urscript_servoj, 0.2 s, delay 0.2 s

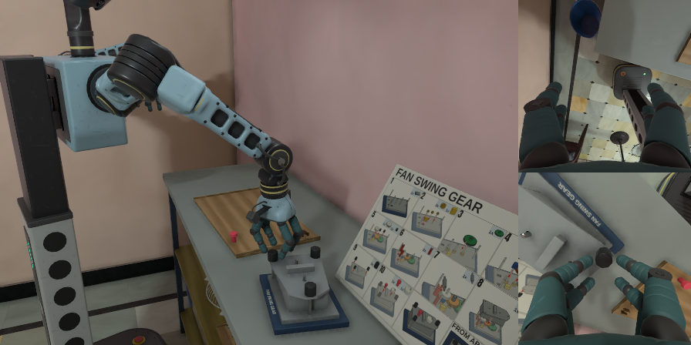R joints 36 113 -75 104 106 -47 -121, 281 -563 95, 8 3 -100, -32 95 0, 30, tips 18 -23 131, 19 24 131, -19 23 131, -19 -23 131. L joints 114 89 -95 129 -78 104 -48, 342 334 297, 0 0 -100, 0 -100 0, 112, tips 19 66 131, 19 -66 131, -19 -66 131, -19 66 131. Torso joints 741. Base. Camera -240 -1246 555, 54 78 -31, 82 -57 -1
servoj([0.6348, 1.9691, -1.3046, 1.8169, 1.8426, -0.8285, -2.1079]) # right
rq_move(186) # right
set_thumb([0.018, -0.023, 0.131]) # right
set_index([0.019, 0.024, 0.131]) # right
set_middle([-0.019, 0.023, 0.131]) # right
set_ring([-0.019, -0.023, 0.131]) # right
servoj([1.9822, 1.5473, -1.6655, 2.2501, -1.3590, 1.8096, -0.8429]) # left
rq_move(0) # left
set_thumb([0.019, 0.066, 0.131]) # left
set_index([0.019, -0.066, 0.131]) # left
set_middle([-0.019, -0.066, 0.131]) # left
set_ring([-0.019, 0.066, 0.131]) # left
set_torso([0.741])
set_base([0.000, 0.000, 0.0000])

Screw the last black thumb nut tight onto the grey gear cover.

servoj([0.6334, 1.9680, -1.3052, 1.8142, 1.8427, -0.8275, -2.1001]) # right
rq_move(211) # right
set_thumb([0.018, -0.019, 0.131]) # right
set_index([0.019, 0.018, 0.130]) # right
set_middle([-0.019, 0.015, 0.131]) # right
set_ring([-0.019, -0.015, 0.131]) # right
set_base([0.000, 0.000, 0.0004])
